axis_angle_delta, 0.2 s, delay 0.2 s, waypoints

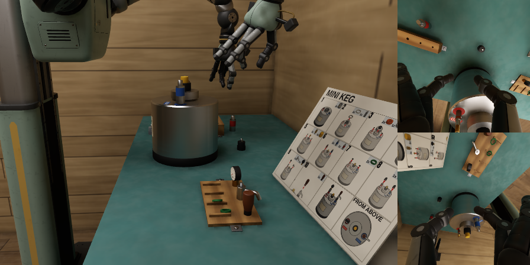R 548 -233 341, -17 27 -95, -85 -53 0, 39, tips 0 -29 145, 23 102 129, 0 27 147, -23 100 131. L 544 150 238, 0 -1 -100, 26 -97 1, 38, tips 0 29 145, 23 -102 129, 0 -27 146, -23 -99 132. Base. Camera 355 -1030 388, 7 96 -28, 100 -7 0

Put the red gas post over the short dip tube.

right position: 0.0 0.0 0.0; rotation: -0.82 0.57 0.09 0.1; gripper: 3.9; thumb: 0.0 0.0 0.0; index: 0.0 -0.1 0.1; middle: 0.0 0.0 0.0; ring: 0.0 0.3 -0.3
left position: 2.8 8.0 -4.8; rotation: 0.15 -0.15 -0.98 3.1; gripper: 3.8; thumb: 0.0 0.1 0.0; index: 0.0 0.0 0.0; middle: 0.0 0.0 0.0; ring: 0.0 -0.4 -0.4
base: 0.1 0.1 0.0
